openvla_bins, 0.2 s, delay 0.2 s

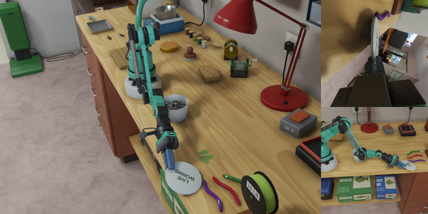R 27 169 1039, 13 84 -52, 39 -53 -75, 6. Camera 1632, -7 -83 -55

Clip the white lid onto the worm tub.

129 126 127 126 130 126 48
